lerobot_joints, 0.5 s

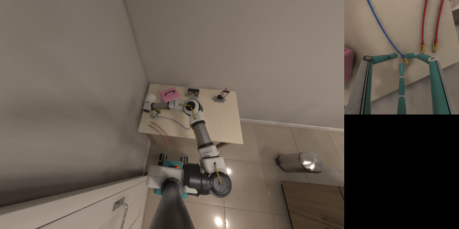R joints 96 -14 -118 75 103 -62 -32, 526 240 29, 0 3 -100, -46 89 3, 28, tips 0 -21 200, 18 10 199, -17 11 200. Torso joints 372. Camera 62 6 1076, 43 5 -90, 11 -99 0
{"j1.pos": 95.9, "j2.pos": -14.0, "j3.pos": -117.9, "j4.pos": 74.8, "j5.pos": 102.6, "j6.pos": -61.5, "j7.pos": -32.4, "grip.pos": 16, "thumb_x.pos": 0.0, "thumb_y.pos": -20.8, "thumb_z.pos": 199.6, "index_x.pos": 17.6, "index_y.pos": 10.2, "index_z.pos": 199.3, "middle_x.pos": -17.3, "middle_y.pos": 10.6, "middle_z.pos": 199.7, "t1.pos": 372.0}

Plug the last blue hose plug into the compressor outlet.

{"j1.pos": 91.6, "j2.pos": -13.5, "j3.pos": -116.1, "j4.pos": 73.4, "j5.pos": 97.6, "j6.pos": -63.0, "j7.pos": -32.0, "grip.pos": 11, "thumb_x.pos": 0.0, "thumb_y.pos": -15.4, "thumb_z.pos": 199.6, "index_x.pos": 13.4, "index_y.pos": 8.1, "index_z.pos": 199.3, "middle_x.pos": -13.1, "middle_y.pos": 7.4, "middle_z.pos": 199.7, "t1.pos": 372.0}
